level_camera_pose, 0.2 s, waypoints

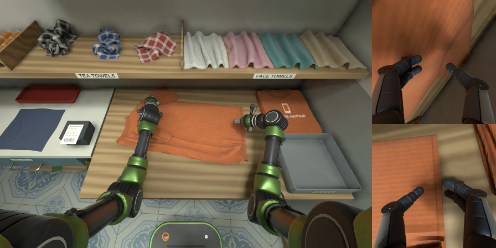R 312 755 542, 6 85 52, 99 0 -12, 40, tips 0 -29 145, 12 27 146, -12 28 146. L -166 751 647, 7 83 56, -29 -52 80, 48, tips 0 33 145, 12 -32 146, -12 -32 146. Base. Head 0 54. Camera 802, 0 82 58, 100 0 0
R578689385506585552599500488040t500500500i500500500m500500500 L459688412507583556471448580048t500500500i500500500m500500500 B500500500 E500500

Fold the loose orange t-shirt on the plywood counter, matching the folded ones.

R578689385506585552599500488039 L459688411507583556471448580048 B515500500
